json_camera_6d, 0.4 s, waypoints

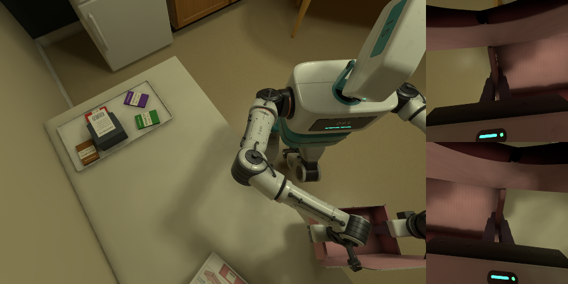R 347 316 859, -1 38 92, -100 5 -3, 9. L 577 304 867, -2 38 93, -100 5 -4, 9. Base. Camera 1808, 1 -38 -92
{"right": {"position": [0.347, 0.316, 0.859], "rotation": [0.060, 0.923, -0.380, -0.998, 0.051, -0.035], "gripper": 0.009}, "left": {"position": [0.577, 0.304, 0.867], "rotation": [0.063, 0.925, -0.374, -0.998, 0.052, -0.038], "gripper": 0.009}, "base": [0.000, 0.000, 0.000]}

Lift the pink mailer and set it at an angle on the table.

{"right": {"position": [0.347, 0.315, 0.859], "rotation": [0.063, 0.923, -0.379, -0.998, 0.053, -0.038], "gripper": 0.000}, "left": {"position": [0.576, 0.303, 0.866], "rotation": [0.064, 0.924, -0.378, -0.998, 0.053, -0.038], "gripper": 0.000}, "base": [0.028, 0.003, 0.195]}
